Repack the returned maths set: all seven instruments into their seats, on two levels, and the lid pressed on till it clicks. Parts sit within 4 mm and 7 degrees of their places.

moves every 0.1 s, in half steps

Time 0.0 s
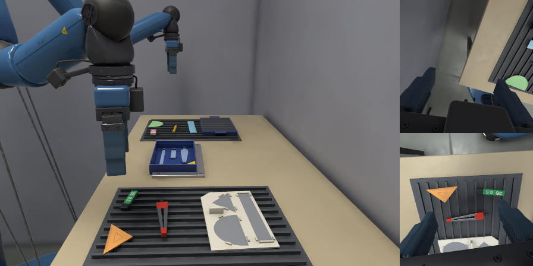C516 R465549375500600500482500598094e398511413 L469532594500600500518500402094e402498557

hold
B502498498
B508493493
B515487487
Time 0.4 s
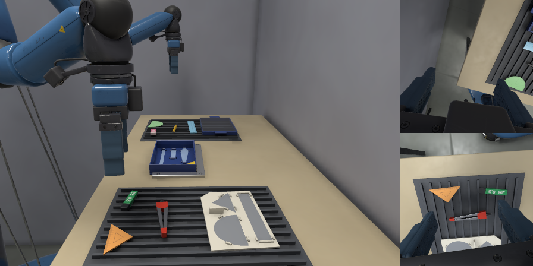C516 R465548373501600500484500599094e399511412 L472532591501600500517500401094e405498555

B522481482
B526477478
B528475476
B528476476
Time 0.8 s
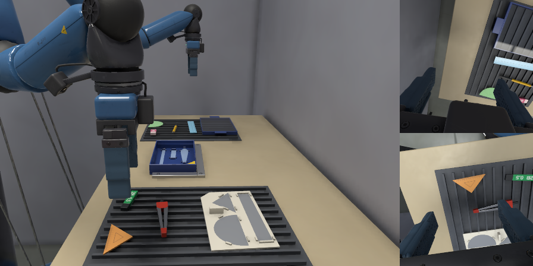C516 R472549355500600500490500600094e407511401 L495532573500600500510500400094e422498544

B525478478
B520482482
B514487487
B507494493
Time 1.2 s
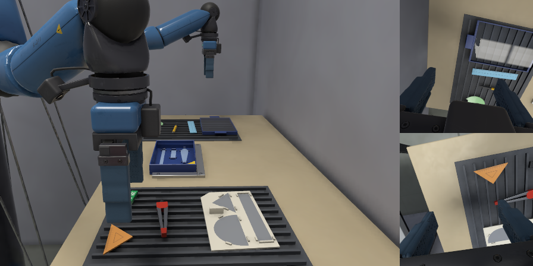C516 R475549344500600500495500600094e413511391 L509532560500600500505500400094e437498533

hold
hold
hold
hold
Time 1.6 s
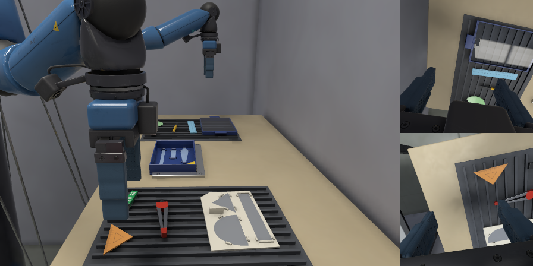C516 R474548344500600500495500600094e413511390 L508532561500600500505500400094e437498532

hold
hold
hold
hold
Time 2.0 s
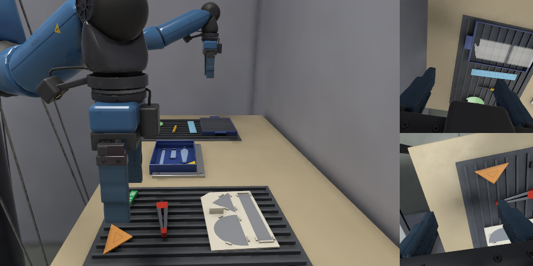C516 R475549344500600500495500600094e413511390 L508532560500600500505500400094e437498532

hold
R496502511500492500497 L493504495500508500497
R495506521500482500490 L488512485500518500491
R494512530500472500500 L483520477500526500500
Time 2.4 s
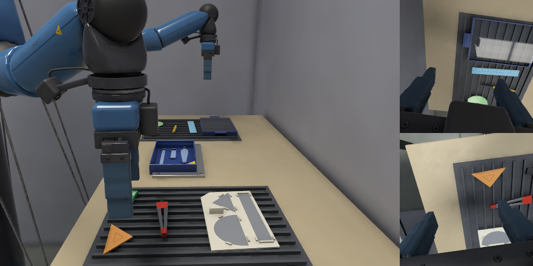C516 R474550347500600500486500599093e412512392 L506534558500600500495500400091e436499531

R491514537500466500483 L478522471500532500485
R490514541500464500500 L476524471500536500500
R489514543500462500493 L476524472500536500494
R489514543500462500500 L476526471500536500500
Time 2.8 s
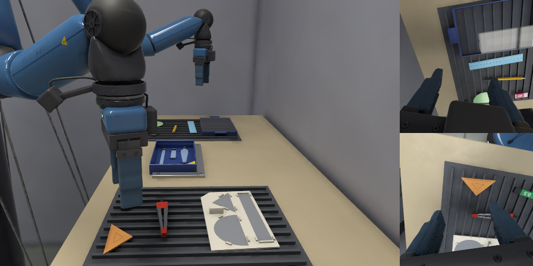C516 R472553356500600500458500591070e407513397 L501540551500600500468500405073e430504527

R489516543500464500494 L476526471500536500494
R490516541500464500500 L476524471500536500500
R492514542502464501493 L476524471500536500494
R492514542502464501500 L476526471500536500500
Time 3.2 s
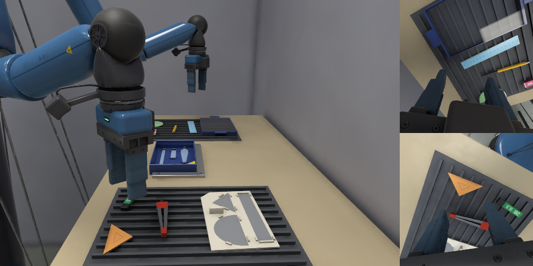C516 R470557366500600500435500576057e401514401 L496545545500600500443500418061e423507523

R489516543500462500493 L475526470500534500494
R489514543501462498500 L476524471500534500500
R489514543500464500494 L476524471500536500494
R490516541500464500500 L476526471500536500500
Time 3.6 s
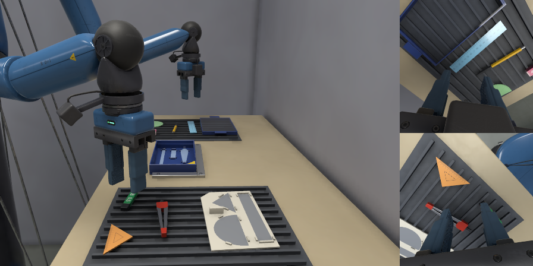C516 R468560375500600499416500554044e395515405 L491551538500600500423501437049e416510520

R492516542500462500493 L476526471499536502494
R492514542502462501500 L476524471499536502500
R490514541502464501493 L476524471498536499494
R490514541501464498500 L475526470498536499500
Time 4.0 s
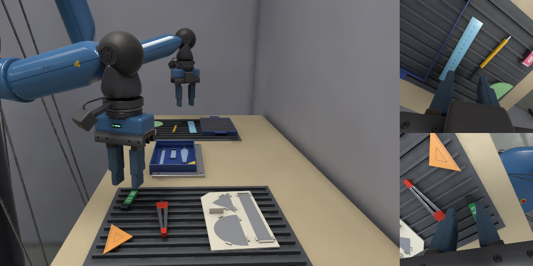C516 R466564385500600500404500527030e390515406 L486557531500600500408500461037e409512517

R490516539501466498500 L476524471500536500494
R491520531500474500500 L476524471500536500500
R495524520500482500500 L476526471500534500494
R499514508 L476526471500534500500
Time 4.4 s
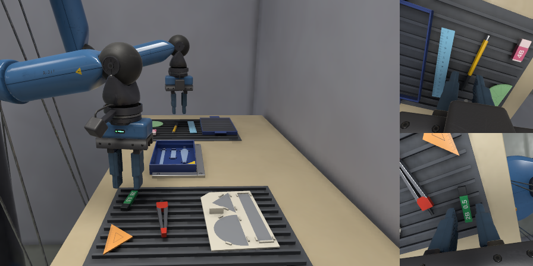C516 R464568391500600500400500509030e386515407 L480563525500600500401500487025e402514515

R499504502502498501497 L478526473500534500500
R500500500502500501497 L484526479500526500500
R500500500 L490526486500516500500
L494516494
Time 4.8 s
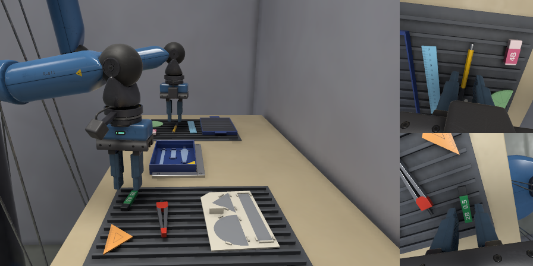C516 R464568391500600500400500509027e386515407 L477568521500600500400500505025e398514514

L498506499498502499497
L500500500498500499497
hold
hold
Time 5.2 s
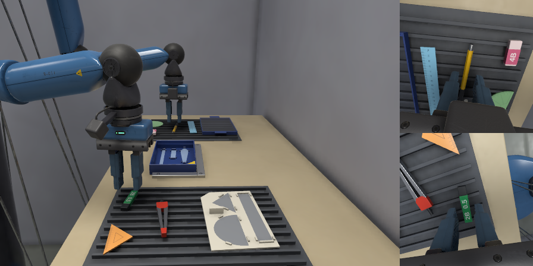C516 R464568391500600500400500509027e386515407 L477569521500600500400500505022e397514514

L500500500500500500497
hold
hold
R501512498
R503524499
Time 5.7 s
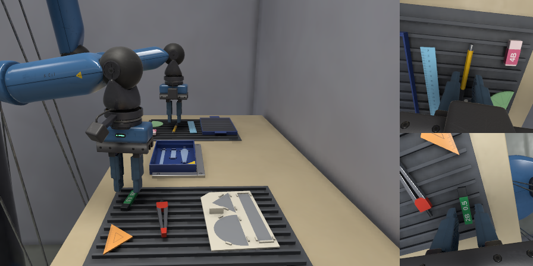C516 R464570390500600500400500509027e386515407 L477569521500600500400500505022e397514514

R503526499
R501522498
R501518498
R500516500
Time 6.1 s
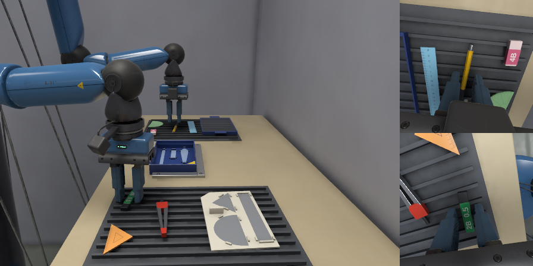C516 R465575390500600500400500509027e387515407 L477569521500600500400500505022e397514514

hold
hold
R500500500498500499473
hold
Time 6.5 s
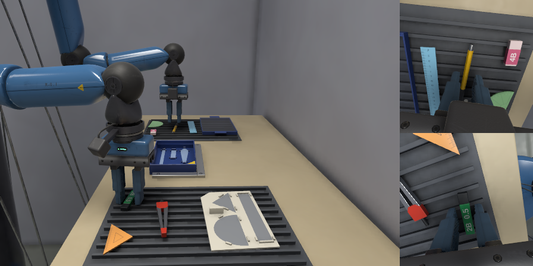C516 R465576390500600500400500509027e387515407 L477569521500600500400500505022e397514514

hold
hold
hold
hold
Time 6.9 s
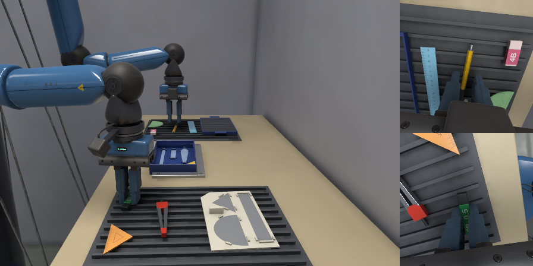C516 R465576390500600500400500509013e387515407 L477569521500600500400500505022e397514514

R500496500
R499476502
R501456509
R508454539
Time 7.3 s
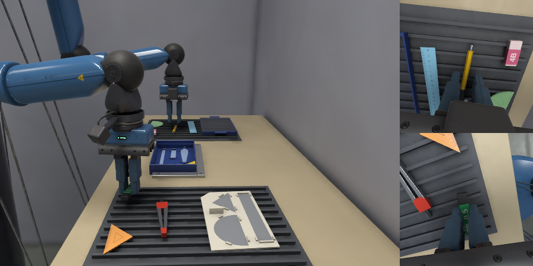C516 R465570392500600499400501509013e386515407 L477569521500600500400500505022e397514514

R516462574500496500500
R522478595502494501500
R524494602502494501500
R523500603502494501500
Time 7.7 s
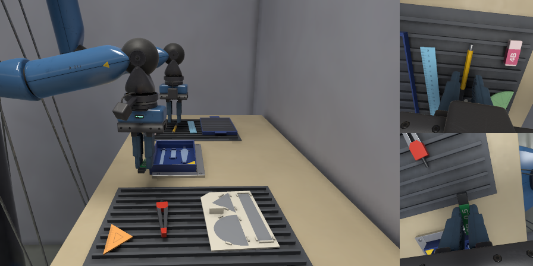C516 R470566413500600499400500505013e390515405 L477569521500600500400500505022e397514514

R522500605502494501500
R522500605502494501500
R523500603
R523500603503496499500
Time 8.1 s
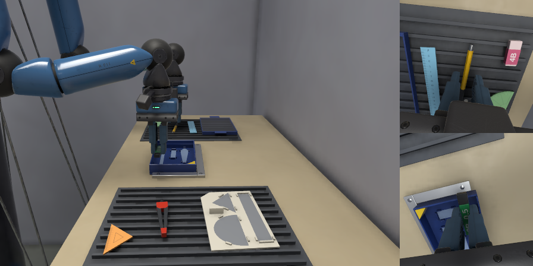C516 R475566436500600499400500501013e399515407 L477569521500600500400500505022e397514514

R525500604503494499500
R525502604502494501500
R520504598500494500500
R516510576
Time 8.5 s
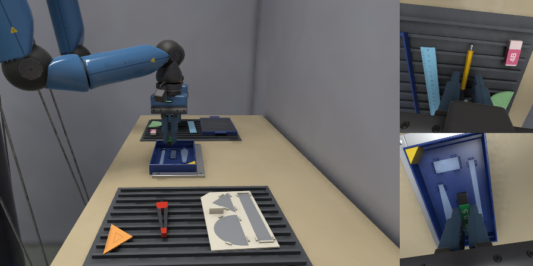C516 R480566458500600499400500497013e410513416 L477569521500600500400500505022e397514514

R511514546502498501500
R505510521
hold
hold
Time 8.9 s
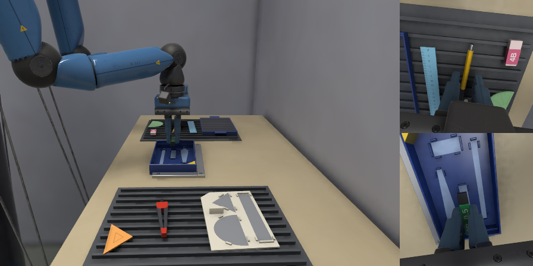C516 R481568462500600500400500496013e414512419 L477569521500600500400500505022e397514514

hold
R500514500 L499512497
R499528502 L499524496
R500532500501498498500 L499524496
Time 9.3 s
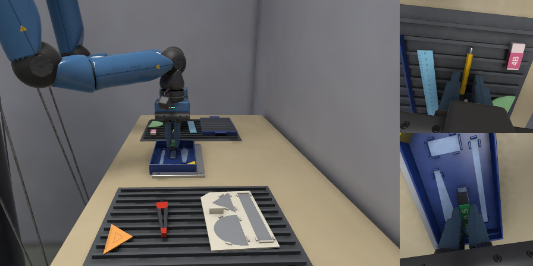C516 R481572462500600500400500496013e414512419 L477572520500600500400500505022e397514514

R500528500 L499520497
R498522499500500500500 L501518498
R500516500 L500516500500498500500
R500510500 L500508500
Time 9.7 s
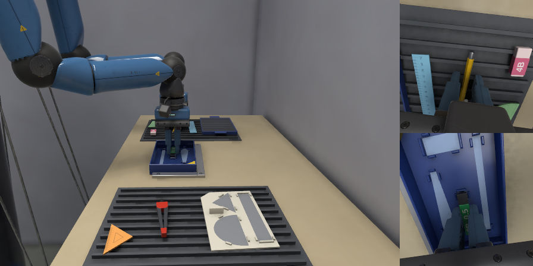C516 R481577462500600500400500496013e414512419 L477576520500600500400500504022e397514514

hold
hold
R500498500500500500510 L500500500500500500478
R500498500500500500508
hold
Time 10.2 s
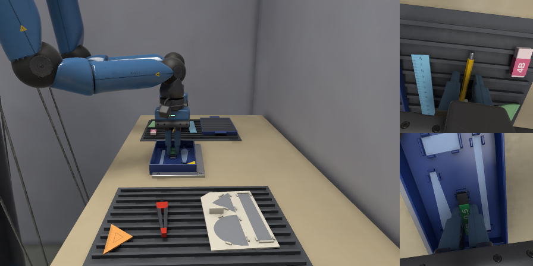C516 R481577462500600500400500496014e414512419 L477576520500600500400500504022e397514514

R500500500
hold
hold
R500496500 L500496500
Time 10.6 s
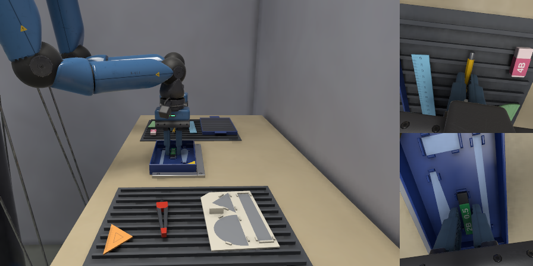C516 R481577462500600500400500496021e414512419 L477576520500600500400500504007e397514514

R500478500 L500476500
R499458496 L498458493
R500450470 L496454463
R500452441500498500504 L496460428500498500500
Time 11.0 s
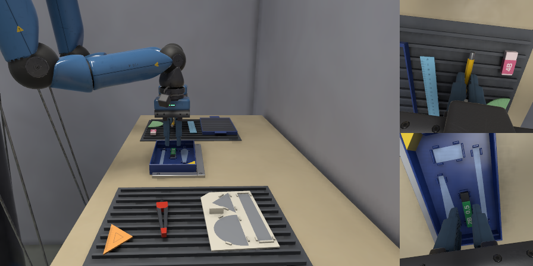C516 R481568458500600500400500495021e413512417 L477568514500600500400500504007e397514513

R500470417500496500500 L497476408500496500500
R500490404500496500506 L497492399500496500500
R502500399499496502500 L496500397
R504500399497496501504 L495500399499496502500
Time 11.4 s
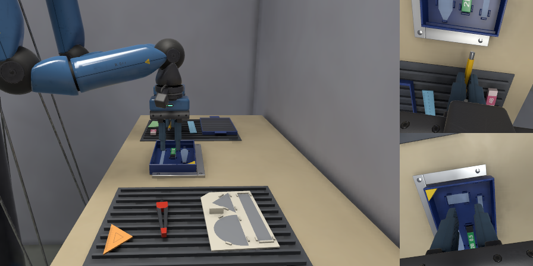C516 R481566437500600501400500492029e407514411 L476566492500600501400500501007e398514511

R501500401498496499500 L495500399
R501500401 L495500399498496499500
R501500401498496499500 L494500398498496499500
R501500401498496499504 L496500397498496499500
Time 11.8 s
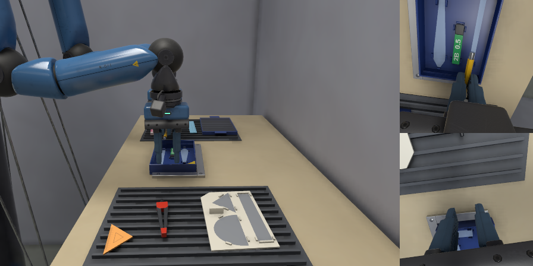C516 R481565415500600500401500489033e402514407 L474566469500600501400500498007e403513506

R502500399500496500500 L495502399
R502500399 L497504406498496499500
R503502401497496501500 L497510429
R502504410497496501503 L499514455
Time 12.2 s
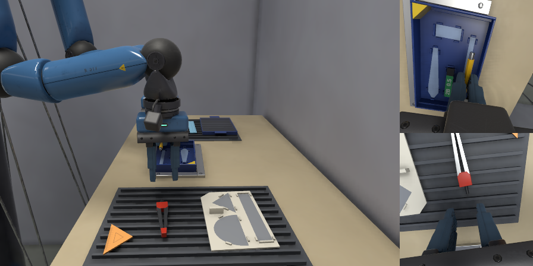C516 R482566393500600501401500486036e402514404 L473567451500600500400500496007e408511499

R501510432498498499500 L499510478
R500514458498498499500
R501510479
hold
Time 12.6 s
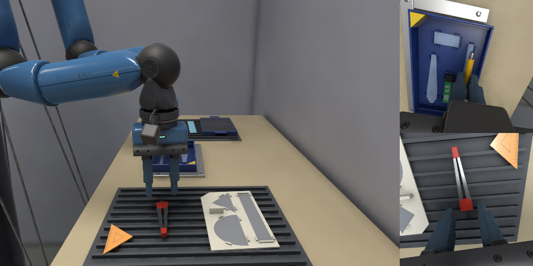C516 R482568385500600500401500485036e404514403 L473568450500600500400500496007e409511498

hold
hold
R500510500 L500514500
R501520498 L500530500
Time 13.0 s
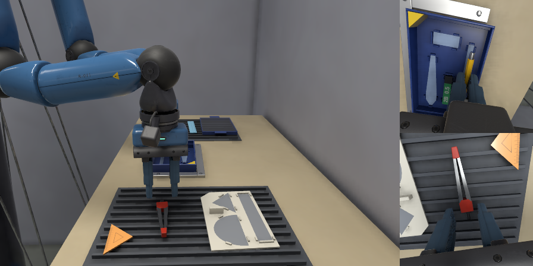C516 R482570385500600500401500485036e404514403 L474571450500600500400500496007e409511498

R500522500 L500532500
R500518500 L502528501500500500500
R500516500 L500524500
R500514500 L500518500
